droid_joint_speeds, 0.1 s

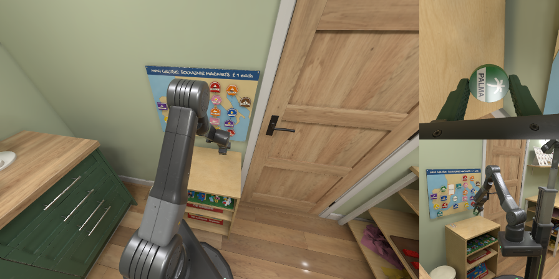R joints 57 52 83 6 15 -105, 355 -565 87, 30 -41 -86, 59 -63 50, 48. Torso joints 451. Base. Head -40 40. Camera -104 -58 742, 59 -49 -64, -64 -77 0

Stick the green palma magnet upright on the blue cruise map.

[-0.33, -0.24, 0.49, 0.24, -1.02, 0.04, 0.65, 0.000, 0.000, 0.000, 0.00, 0.00, 0.00]
